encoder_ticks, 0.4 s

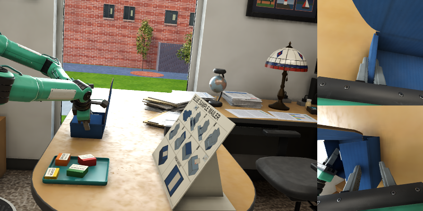R joints 75 48 -90 101 -84 46 -132, 604 -123 77, 15 60 -78, 1 -79 -61, 40. L joints 64 36 -88 107 23 -70 77, 641 109 27, 68 -6 -73, -9 -100 -1, 9. Torso joints 551. Base. Camera 628 -1559 502, 19 96 -22, 98 -17 9
2897,2593,1028,3200,1093,2572,545,40,2773,2453,1047,3269,2312,1248,2927,9,551,0,0,2048

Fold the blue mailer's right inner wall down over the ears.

2970,2487,956,3190,945,2689,743,40,2756,2449,1038,3255,2272,1267,2943,7,549,0,0,2048
